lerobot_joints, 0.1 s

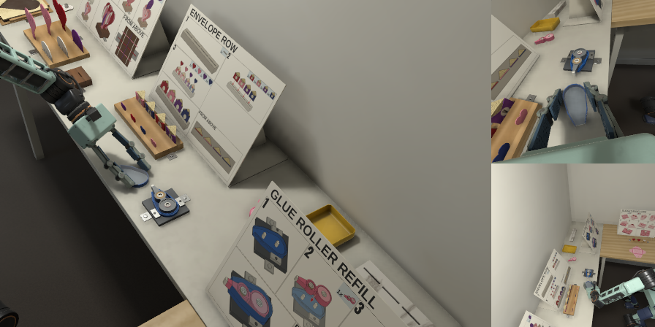R joints -37 47 -24 98 -43 55 -51, 555 -52 26, 13 -78 -61, -99 -17 0, 53. Torso joints 247. Camera -45 -850 1055, 56 42 -71, 64 -76 5
{"j1.pos": -36.6, "j2.pos": 47.2, "j3.pos": -24.2, "j4.pos": 98.3, "j5.pos": -42.9, "j6.pos": 55.4, "j7.pos": -50.7, "grip.pos": 38, "t1.pos": 246.6}

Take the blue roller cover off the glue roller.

{"j1.pos": -36.7, "j2.pos": 47.4, "j3.pos": -24.2, "j4.pos": 98.3, "j5.pos": -42.9, "j6.pos": 55.2, "j7.pos": -50.5, "grip.pos": 51, "t1.pos": 246.3}
